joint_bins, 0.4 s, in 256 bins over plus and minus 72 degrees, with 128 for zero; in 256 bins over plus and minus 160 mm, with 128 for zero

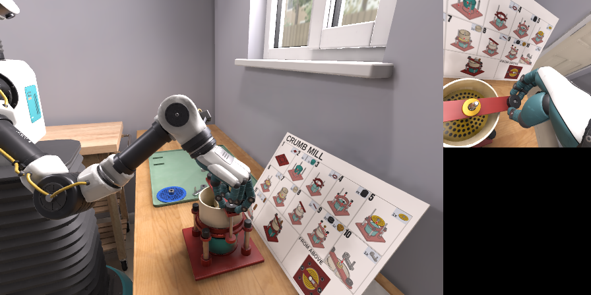R joints 44 33 87 13 -95 25, 568 -493 189, 0 1 -100, 83 -56 0, 20, tips 15 29 124, 24 64 125, 6 64 125, -10 40 60, -21 40 55. Torso joints 308. Base. Camera 405 -899 490, 30 88 -36, 95 -32 1

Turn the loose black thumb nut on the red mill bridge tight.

147 108 94 72 113 186 13 128 122 130 128 131 129 128 131 129 128 129 127 128 129 126 128 128 128 128
